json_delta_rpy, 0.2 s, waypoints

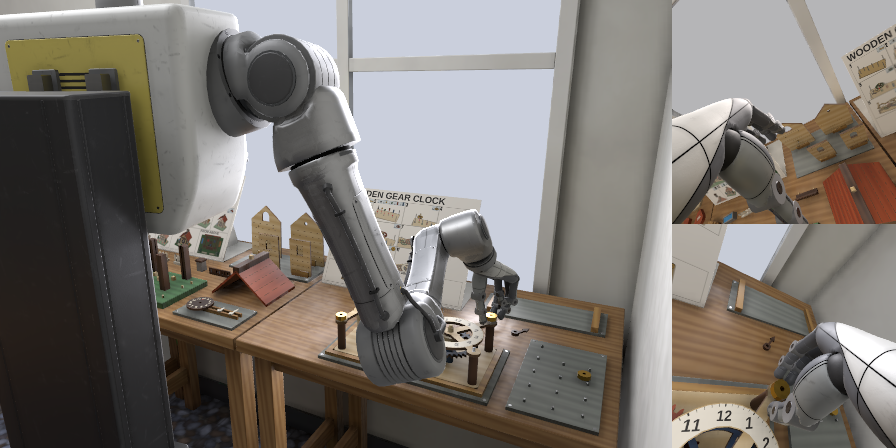R 488 -494 97, -2 0 -100, 80 -60 -1, 29, tips 15 28 134, 26 73 135, 6 73 135, -11 44 71. L 648 202 370, 0 0 -100, -100 0 0, 104, tips 9 10 133, 25 -112 135, 7 -113 135, -11 -113 131. Base. Camera -565 -525 607, 90 32 -29, 33 -94 -2

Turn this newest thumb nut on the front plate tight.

{"right": {"position": {"x": 1.0, "y": -1.0, "z": 1.2}, "rotation": {"roll": 0.3, "pitch": -0.6, "yaw": 30.0}, "grip": 0.29, "thumb": {"thumb_x": -0.2, "thumb_y": 0.1, "thumb_z": 0.0}, "index": {"index_x": 0.3, "index_y": 0.1, "index_z": -0.3}, "ring": {"ring_x": 0.1, "ring_y": 0.0, "ring_z": -0.7}}, "left": {"position": {"x": 0.3, "y": 0.1, "z": -0.3}}}
